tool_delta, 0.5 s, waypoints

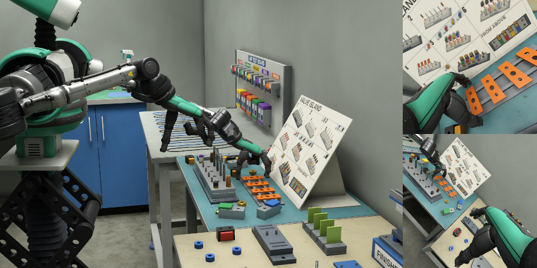R -44 330 1189, 1 100 -1, 91 -1 42, 96, tips 15 -12 123, 23 106 124, 6 106 125, -10 40 66, -21 39 60. L 162 556 1598, 2 100 1, -99 2 -16, 83, tips 15 2 125, 24 -96 125, 7 -96 126, -10 -40 66, -22 -39 60. Base. Camera 582, -1 25 97, 100 2 0

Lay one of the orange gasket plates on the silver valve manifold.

R500500500t500500500i499500500m499500500r500500500l500500500 L500500505500500500491t500496500i500505500m500505500r500500500l500500500 B500500500
